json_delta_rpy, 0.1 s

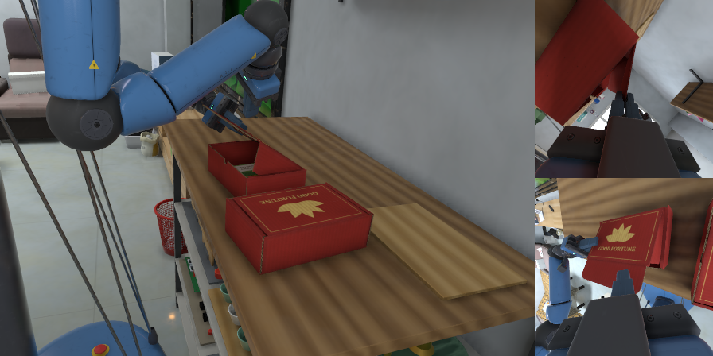R 397 -81 219, 25 54 -80, 8 -84 -54, 0. L 476 94 122, 9 -98 -19, 52 -11 85, 7. Base. Camera -57 -802 431, 53 75 -39, 83 -55 7

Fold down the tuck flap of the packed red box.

{"right": {"position": {"x": 1.3, "y": 23.5, "z": -0.9}, "rotation": {"roll": -0.5, "pitch": 0.3, "yaw": 0.0}}, "left": {"grip": 0.00}}
